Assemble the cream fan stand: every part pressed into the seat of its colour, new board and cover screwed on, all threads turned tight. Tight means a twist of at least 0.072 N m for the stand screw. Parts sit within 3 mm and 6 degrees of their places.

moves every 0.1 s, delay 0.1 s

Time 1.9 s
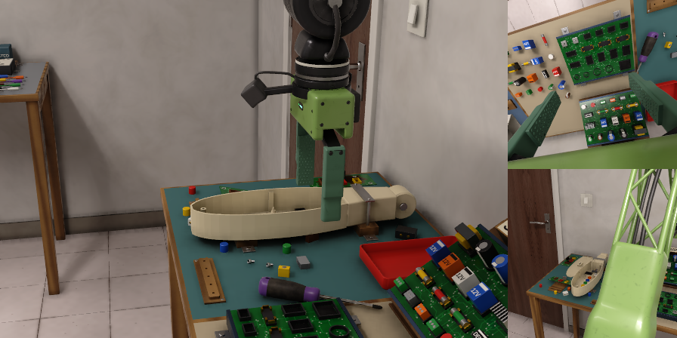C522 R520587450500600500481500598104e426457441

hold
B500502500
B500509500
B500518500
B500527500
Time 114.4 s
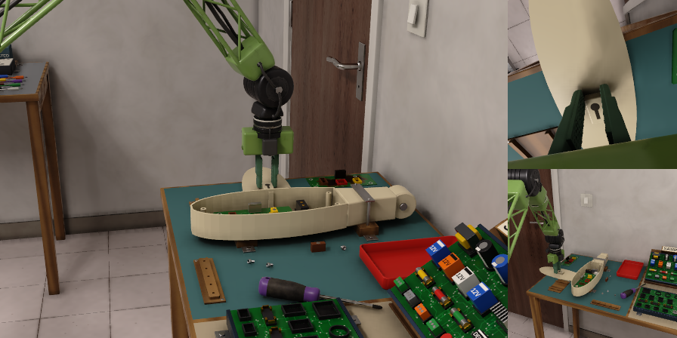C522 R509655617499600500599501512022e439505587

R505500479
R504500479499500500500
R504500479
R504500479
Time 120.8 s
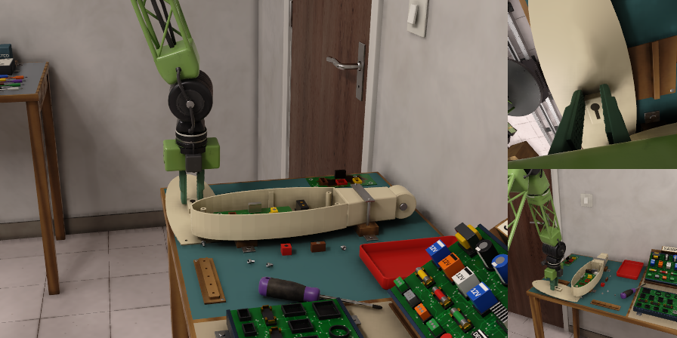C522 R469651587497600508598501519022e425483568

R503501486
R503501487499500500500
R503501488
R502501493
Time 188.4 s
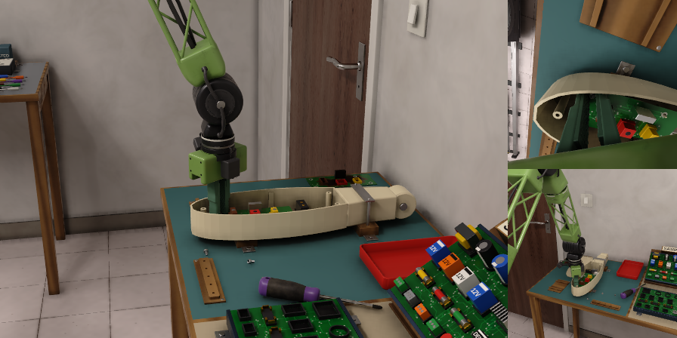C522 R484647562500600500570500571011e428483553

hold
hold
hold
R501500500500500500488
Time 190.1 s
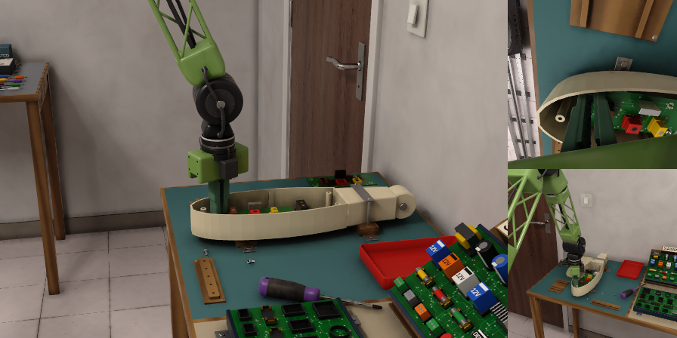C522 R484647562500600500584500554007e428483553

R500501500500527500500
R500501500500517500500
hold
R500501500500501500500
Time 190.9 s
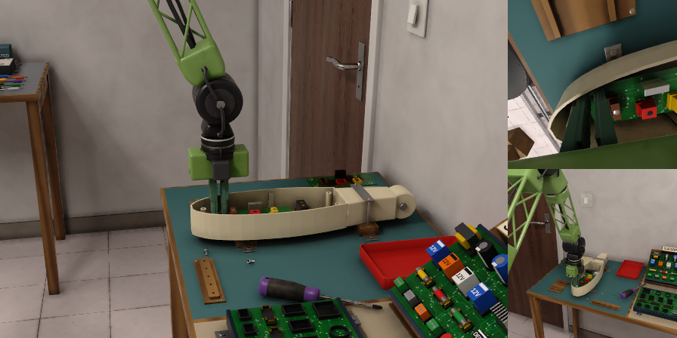C522 R484647562500600500598500519012e428483553

hold
hold
hold
R500499500500499500500
R500499500500493500500
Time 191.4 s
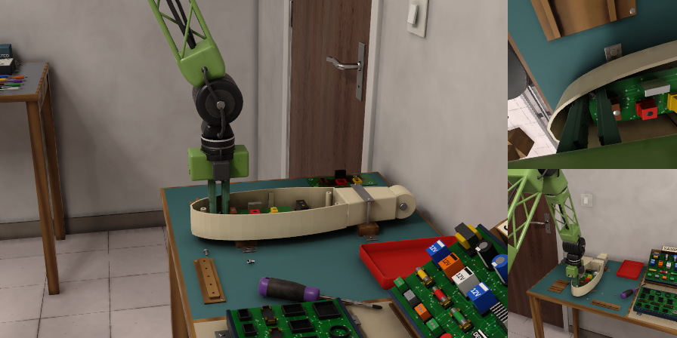C522 R484647562500600500598500520012e428483553

R500499500500485500500
R500500500500478500500
R500500500500475500500
R501500500500478500500
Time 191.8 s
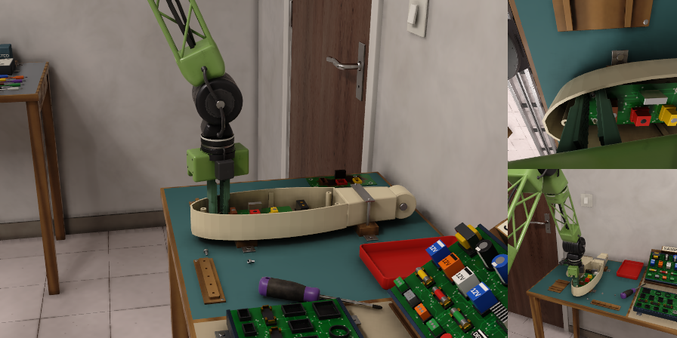C522 R484647561500600500590500543012e428483552

R500500500500484500500
R496500500500492500500
R493500500
R496500497
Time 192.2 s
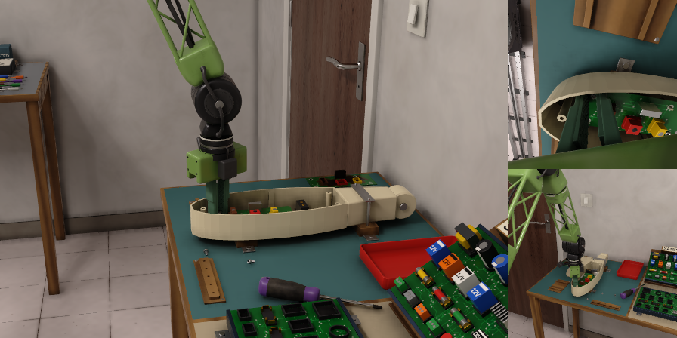C522 R483647562500600500580500560013e428482553

R501501494
R506501497
R507500502
R503500507
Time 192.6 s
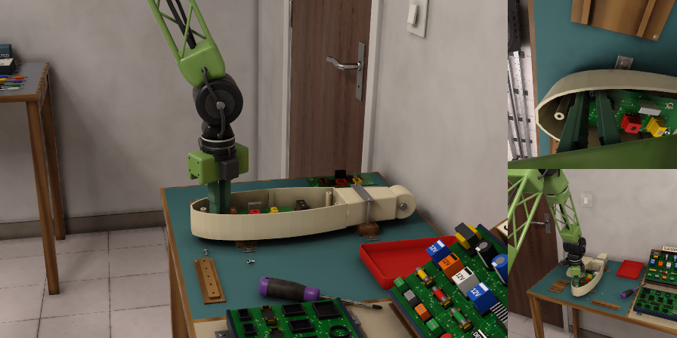C522 R485647561500600500580500560012e429483552

R498500508500500500500
R494500504
R492500497
R496500493
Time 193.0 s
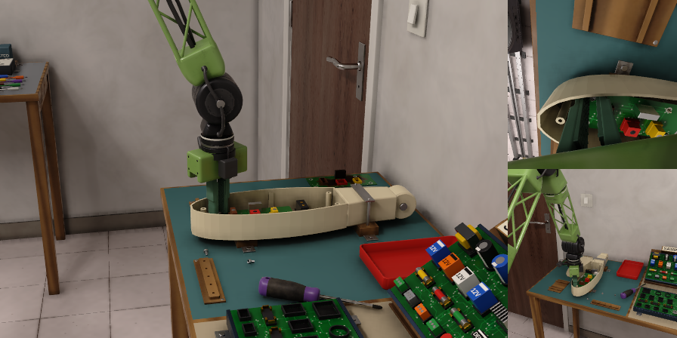C522 R483647562500600500580500560012e428483553

R503500492
R506500496
R508500502
R504500507
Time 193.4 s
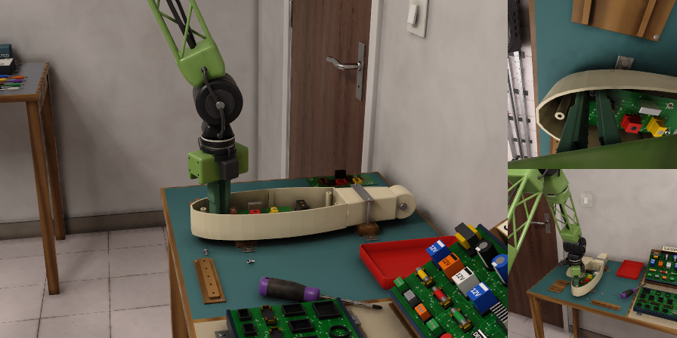C522 R485647561500600500580500560012e428483552

R498500508
R498500504
R499500497500499499500
R500500496501494499500
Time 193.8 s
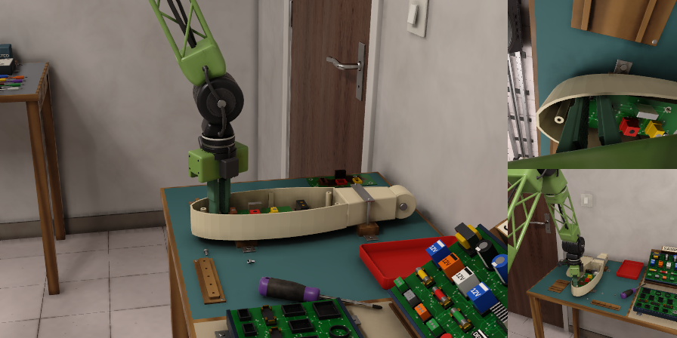C522 R484647562500600500580501561012e429483553

R500500498501488500500
R501500500500486500500
R500500500500488500500
R499500500500493500500
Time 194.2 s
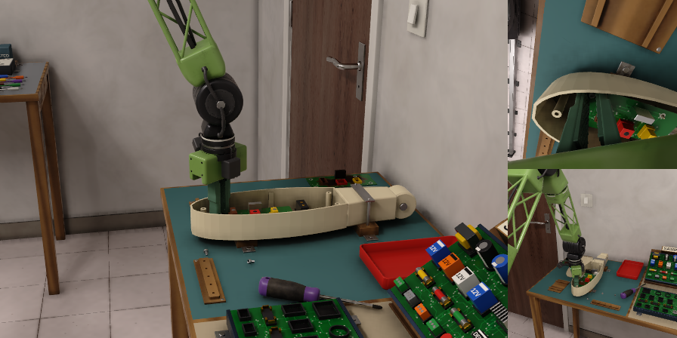C522 R484647562500600500568500573012e428483552

hold
hold
hold
R501500500500501500488
hold
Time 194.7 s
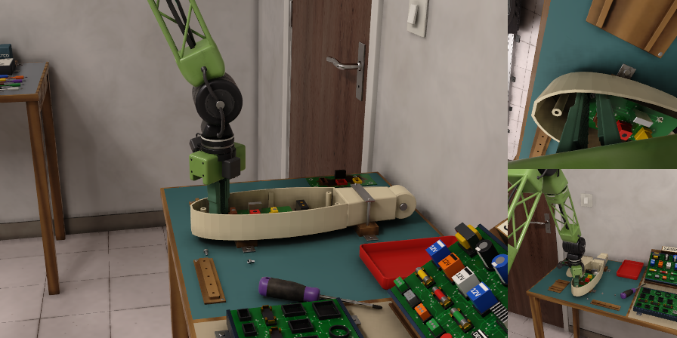C522 R484647561500600500565500576012e428483552

R500501500500500500500
hold
hold
hold
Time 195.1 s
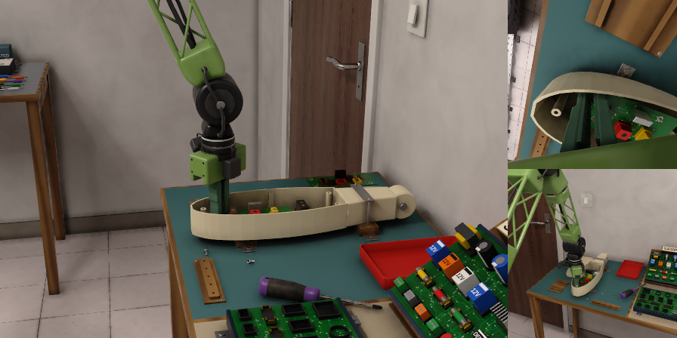C522 R484647562500600500566500575007e429483552

hold
hold
R500501500500502500500
R500501500500512500500
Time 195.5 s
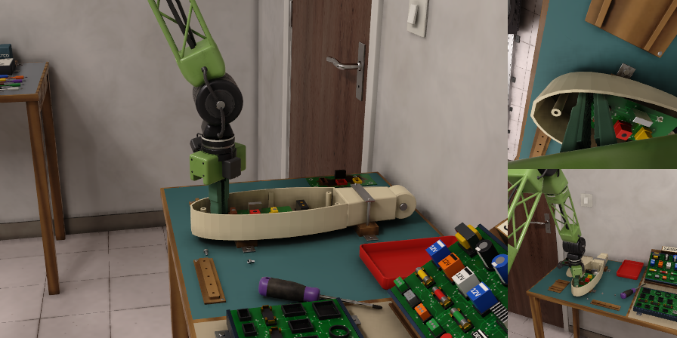C522 R484647562500600500566500575007e429483552

R500501500500523500500
R500501500500528500500
R500501500500529500500
R500501500500530500500
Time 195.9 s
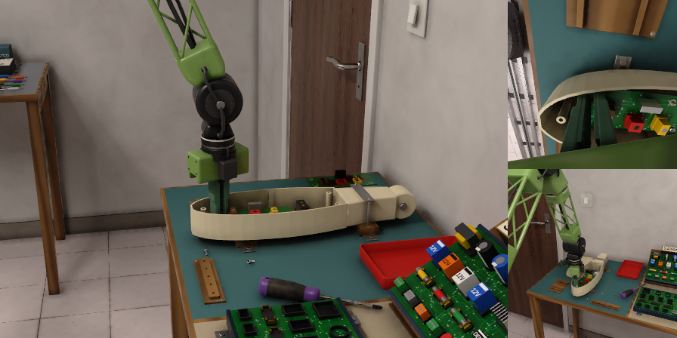C522 R484647561500600500587500549007e429483552

R500501500500528500500
R500501500500517500500
R500501500500506500500
hold
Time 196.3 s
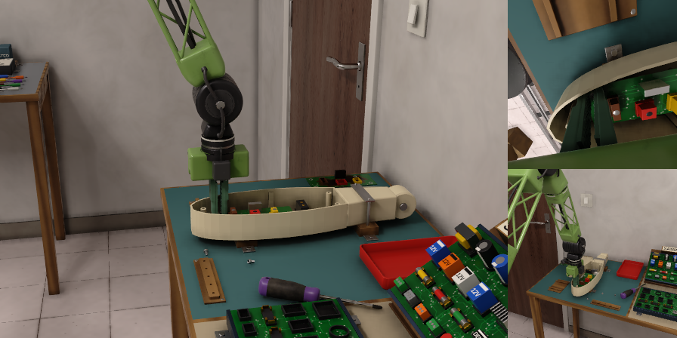C522 R484647561500600500598500520007e429483552

hold
R500501500500501500510
R500501500500501500505
hold
R500500500
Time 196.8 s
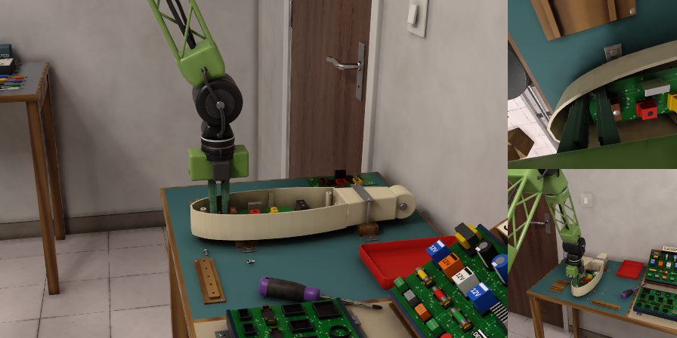C522 R484647561500600500598500519012e429483552

hold
R500499500
R500499500500496500500
R500499500500489500500
R500500500500482500500
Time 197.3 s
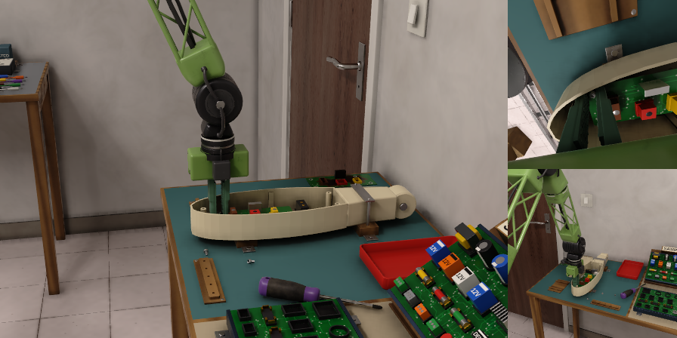C522 R484647561500600500596500526012e428483552

R500500500500476500500
R501500500500472500500
R501500500500471500500
R500500500500475500500
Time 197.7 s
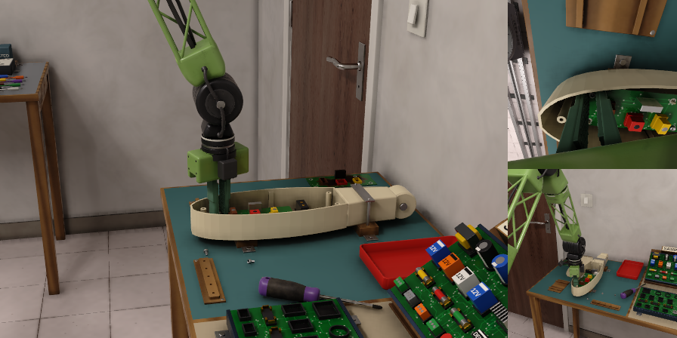C522 R484647561500600500578500562012e428483552

R500500500500482500500
R500500500500489500500
hold
hold
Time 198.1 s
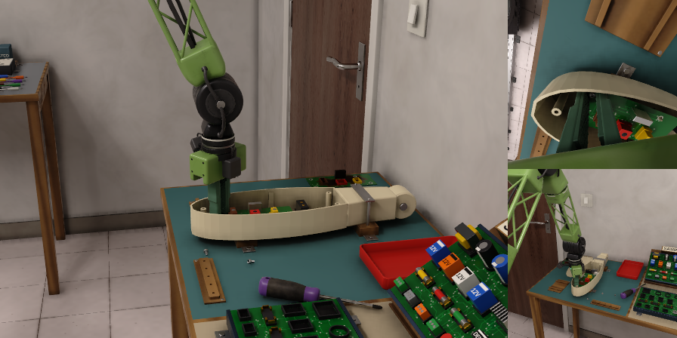C522 R484647561500600500565500576012e428483552

R500500500500500500488
R500501500
hold
hold
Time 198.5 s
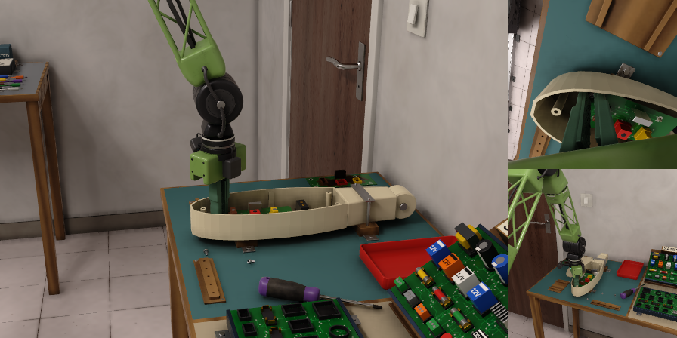C522 R484647561500600500565500576007e428483552

R499501500
hold
hold
hold
R499501500500502500500
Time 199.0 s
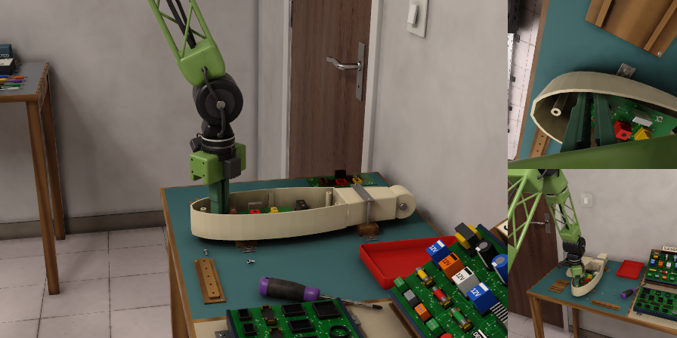C522 R484647561500600500565500576007e428483552

R499501500500513500500
R499501500500524500500
R500501500500528501500
R500501500500529501500
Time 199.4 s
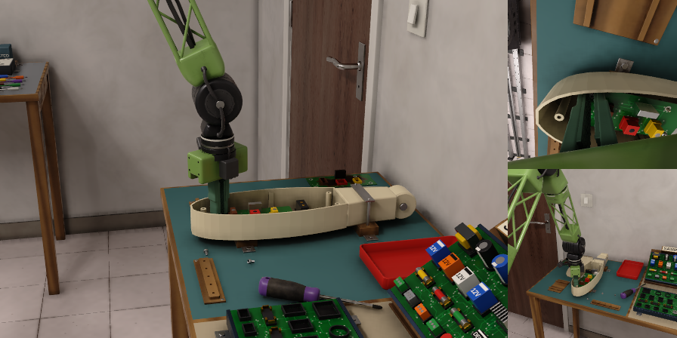C522 R484647562500600500581500559007e428483553

R500501500500530500500
R500501500500528499500
R500501500500517500500
hold
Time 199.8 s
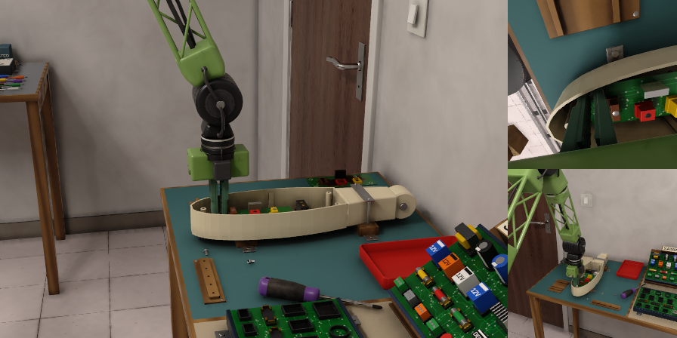C522 R484647561500600500598500522007e428483552

hold
R500501500500501500510
R500501500500501500505
hold
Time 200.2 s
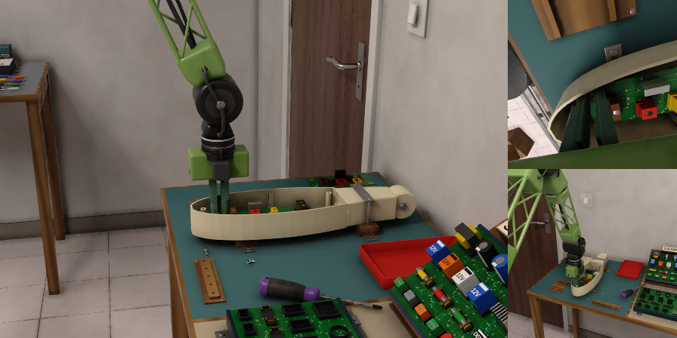C522 R484647562500600500598500519012e429483552

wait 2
R500499500
R500497500
R500489500
R500480500
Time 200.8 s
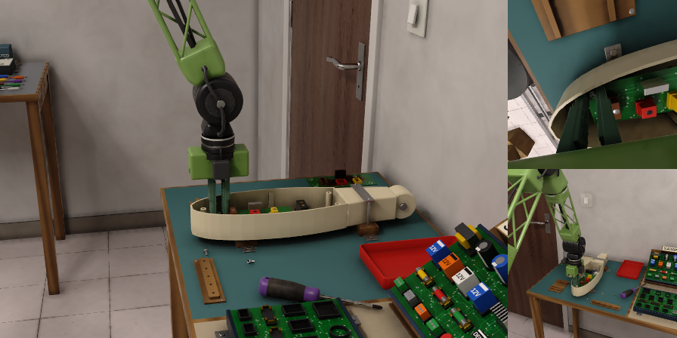C522 R484646562500600500598500519012e428482552

R500470500
R501465501500499500500
R505471503500496500500
R512481507500492500524
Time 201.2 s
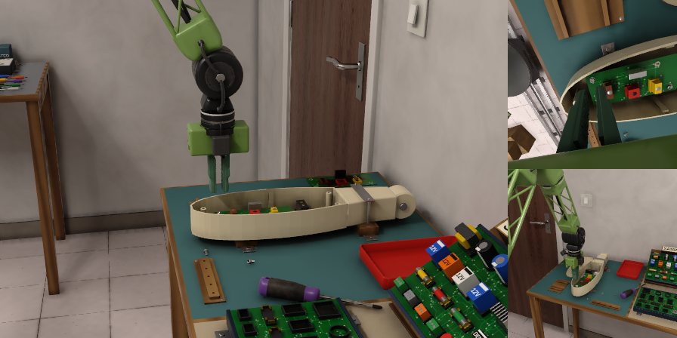C522 R485632562500600500598500522012e419474551

R523492515500484500500
R532497522500477500500
R541500528500471500500
R547500531500466500500
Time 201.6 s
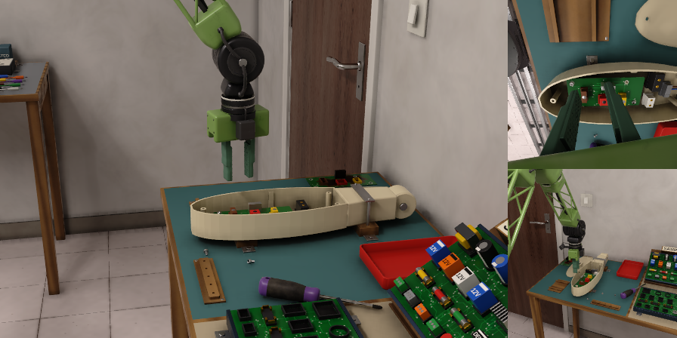C522 R499629571500600500585500552036e424479556

R550500533500464500500
R550501534500464500500
R549501533500465499500
R547502531501466499500
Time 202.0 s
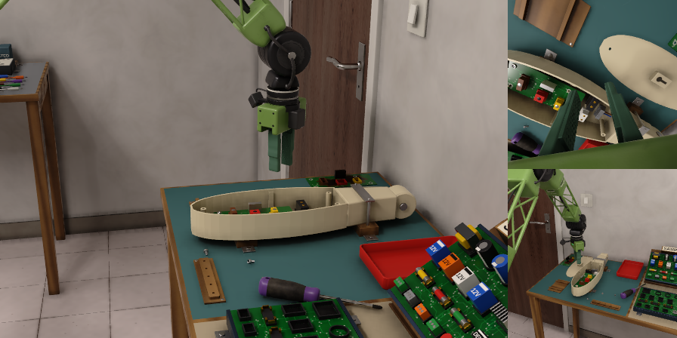C522 R518629584499600500551501586036e432488562

R541508527501470500500
R537515524500474499500
R536523523500475499500
R535527523500475499500
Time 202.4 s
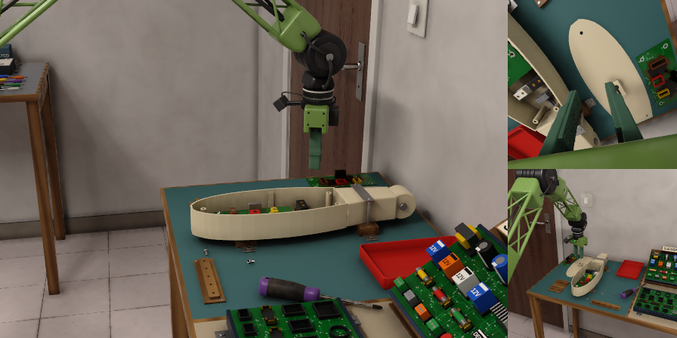C522 R538635596500600500504500600036e446506571

R528526519500479500500
R520520514501486499500
R511517507501493499500
R504517502500497500500
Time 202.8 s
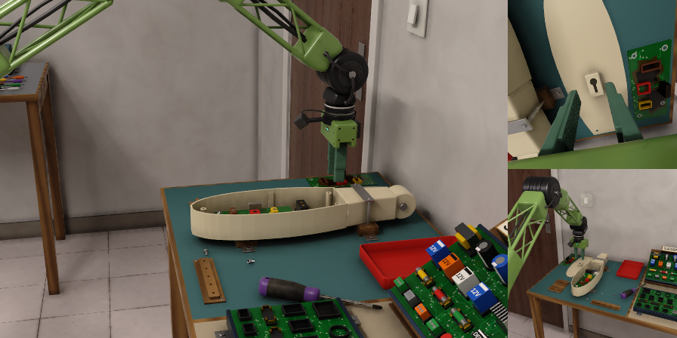C522 R547644602500600500482500598036e453517575

R500510500
R500504500
hold
hold
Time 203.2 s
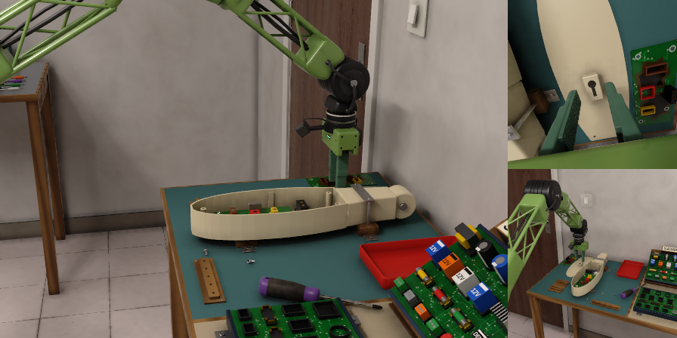C522 R547647603500600500480500598036e455521576

R500508500
R500515500
R500518501
R500514500500500499464
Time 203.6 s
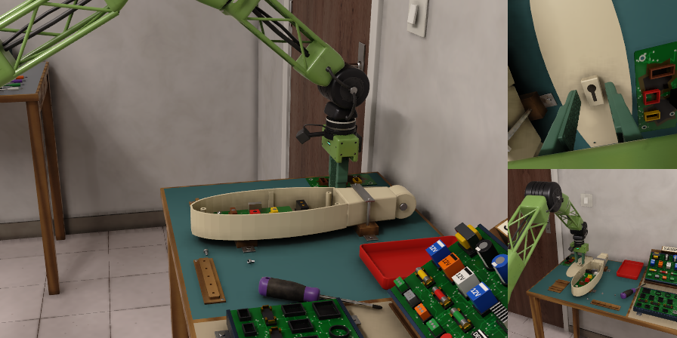C522 R547653603499600500480500598036e457524576

R500508500
hold
hold
hold
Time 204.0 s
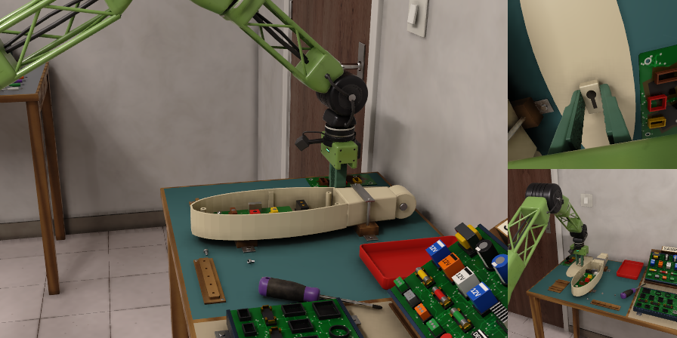C522 R547655603500600500480500598023e457524576

hold
R500497499
R497486496
R493473492
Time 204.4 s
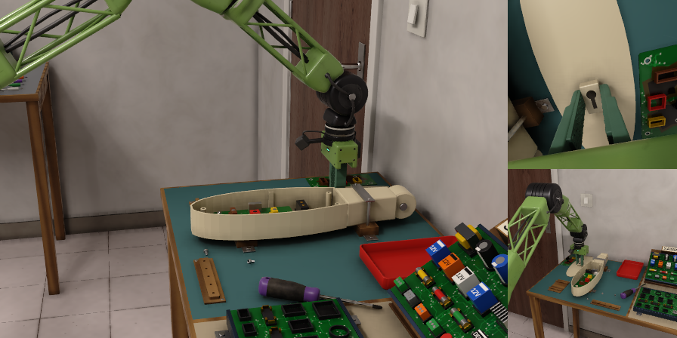C522 R547654603500600500480500598022e457524576

R487460486
R483456481
R481464478
R479479476500500501500
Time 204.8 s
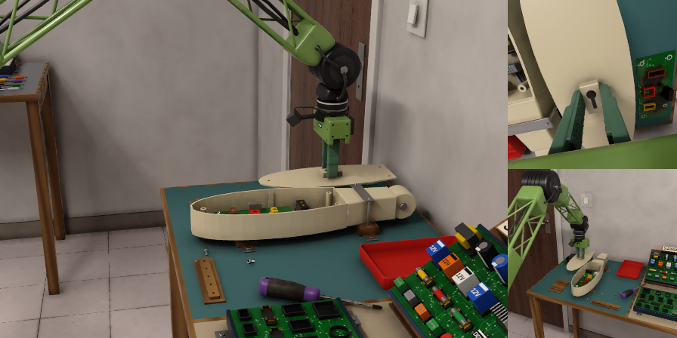C522 R541637596501600500480500598022e450511571

R472492467
R464497458
R460498455
R460500454
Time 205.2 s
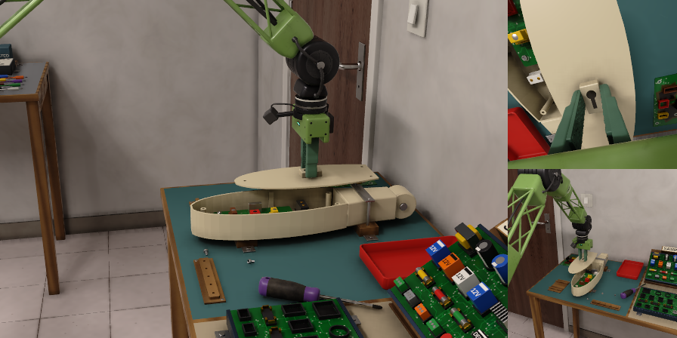C522 R525634578500600500480500598022e439495560

R461500456
R466501461
R477505474
R488507486
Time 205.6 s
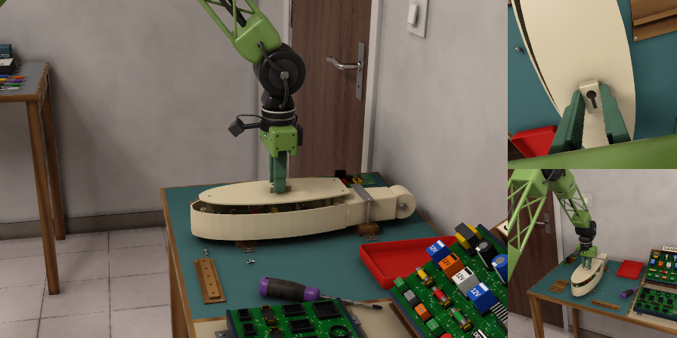C522 R512634562501600500481500598022e433487552

R496506495
hold
hold
hold
R501501500500501499500
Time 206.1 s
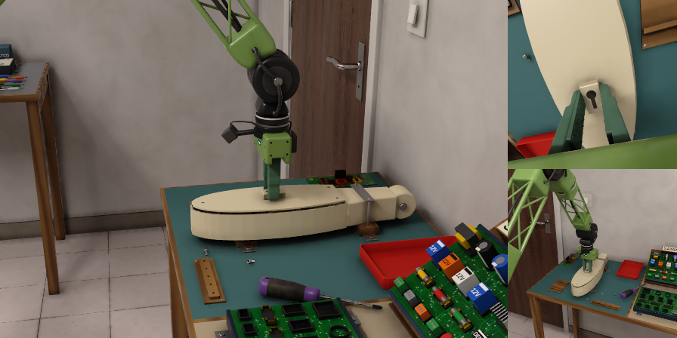C522 R510636560500600500480500598022e433487550

R502502501500501498500
R501503501
R500503500501500499500
R499502499
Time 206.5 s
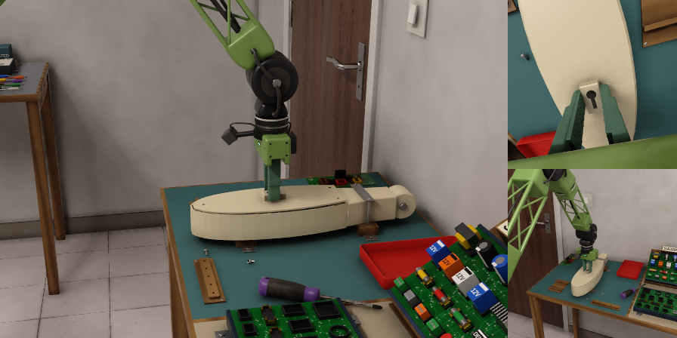C522 R510637561502600500481500598022e433487550

R498501499500500500500
R499502500499500501500
R499504500499500502500
R500505500
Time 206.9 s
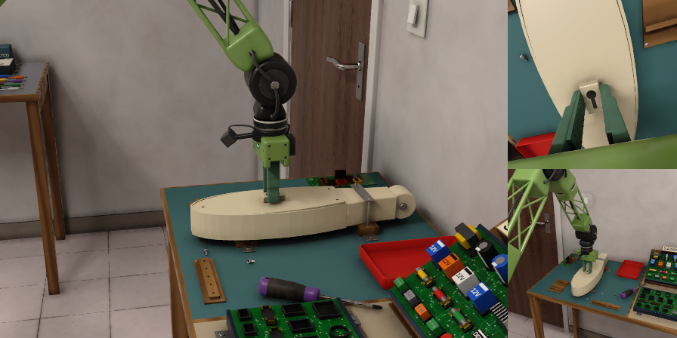C522 R510638560502600500481501598022e433487550

R500504500
hold
hold
R500502500
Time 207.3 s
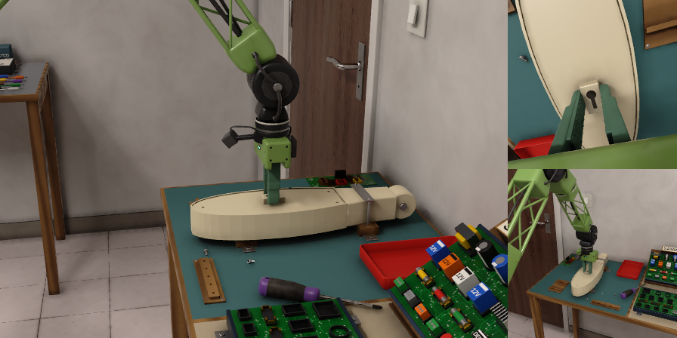C522 R510639560500600500481500598022e435488550

R500501500500500500510
R500500500500500500509
hold
hold
hold
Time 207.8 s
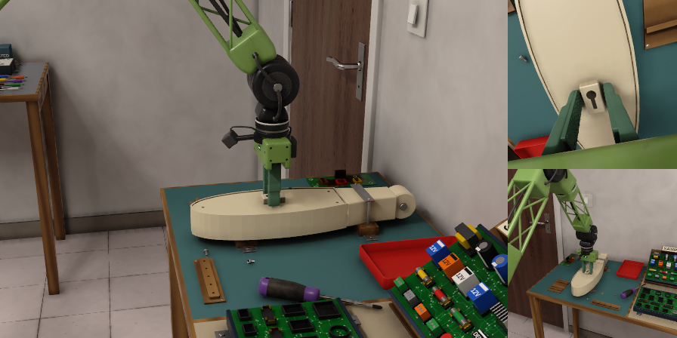C522 R510639560500600500481500598032e434488550

hold
R500499500
R500493500
R500486500500501500500
R499485498500505500500
R499489495500510500500
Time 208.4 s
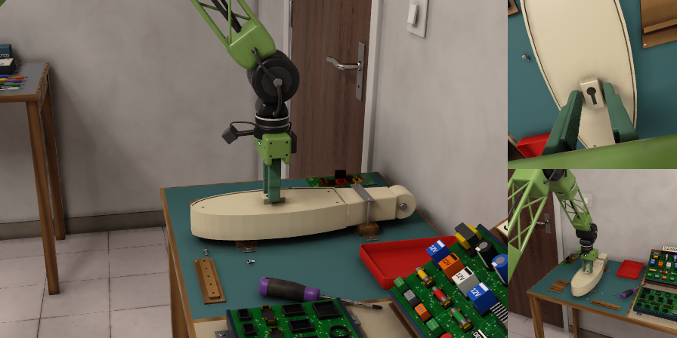C522 R510634560500600500482500598032e432485550

R497495491500521500500
R495499487500532500500
R494502484500538500500
R494502484500540500482
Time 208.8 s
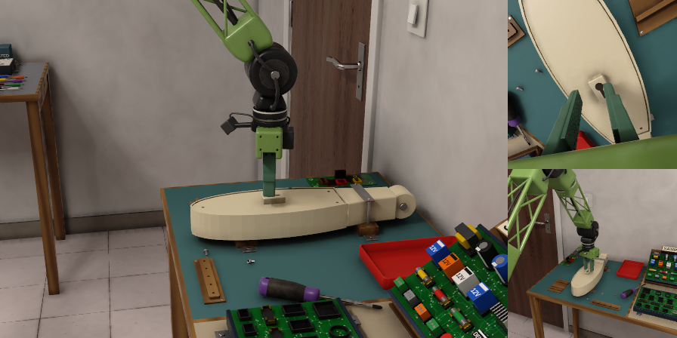C522 R508633557500600500513500599032e431484548

R494502484500541500500
R494503483500541500500
R494504483501541500500
R494504484500541500500
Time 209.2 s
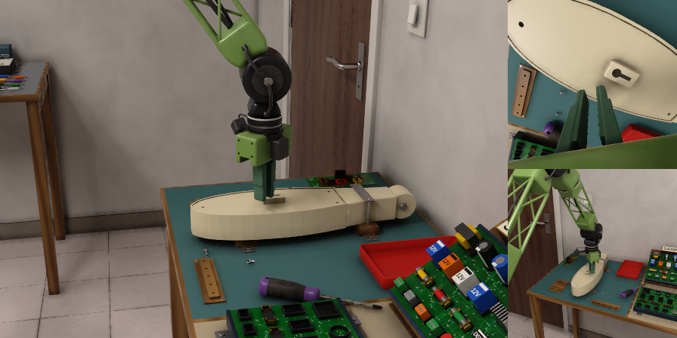C522 R506634549500600500568500573014e430483543

R494505483500541500500
R493506484500541500500
R493508483500541500500
R494511484500541500500
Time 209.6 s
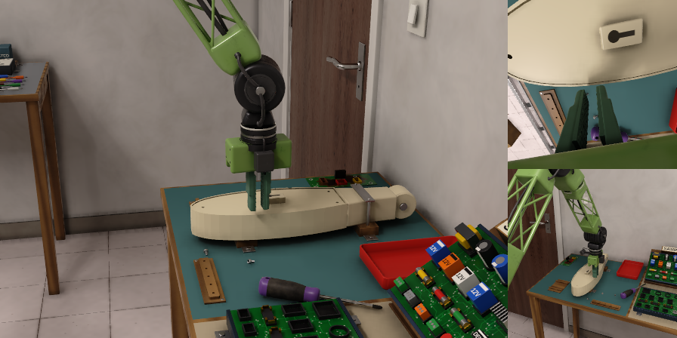C522 R503636542500600500598500519014e430483539

R494516483500541500500
R494521484500541500500
R494524484500540500500
R494524484500539500500
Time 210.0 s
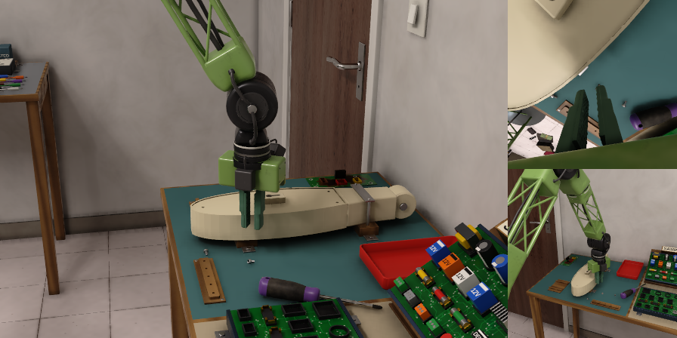C522 R500643535500600500591500458014e433485534

R495520487500532500500
R497514491500522500500
R498507495500512500500
hold
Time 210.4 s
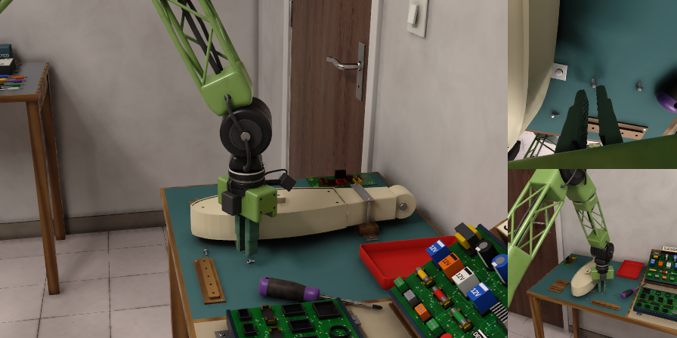C522 R498651529500600500561500421014e437490531

hold
hold
R500505500500502500500
R501510500500505500500
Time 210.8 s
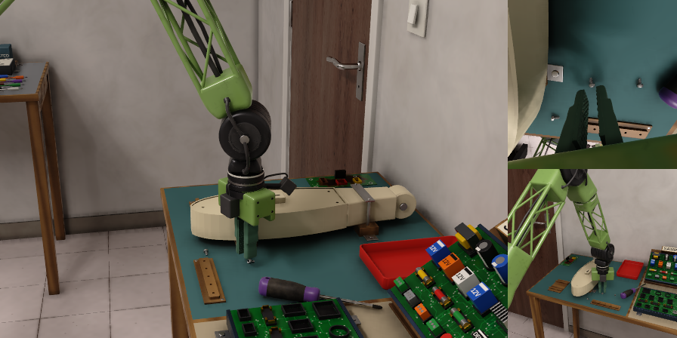C522 R498653529500600500557500418014e438490530

R501512500500504500500
R500510500500502500495
R500506500
hold
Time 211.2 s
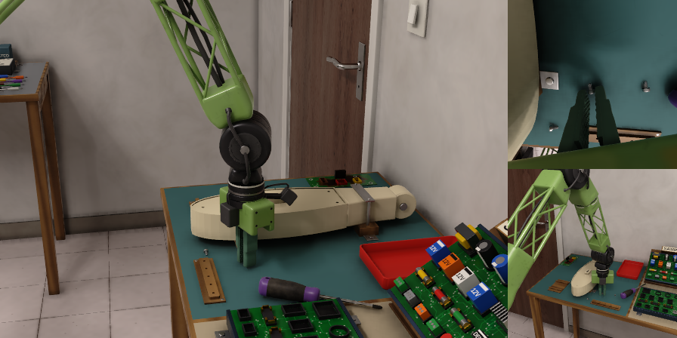C522 R498657529500600500553500415008e440493530

R500501500500500500497
hold
hold
hold
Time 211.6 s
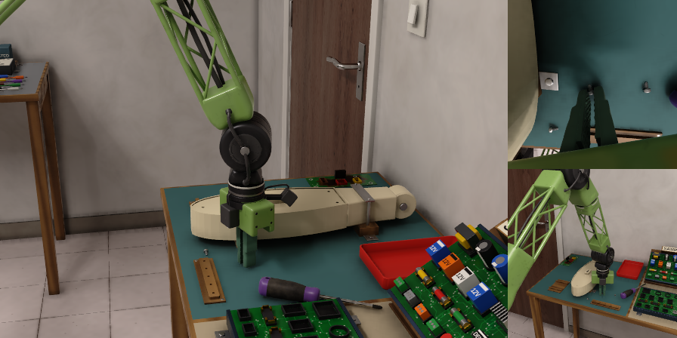C522 R498657529500600500553500415008e440493530

hold
R500499500
R498490501500496500500
R494479504500491500500
R488472509500481500500
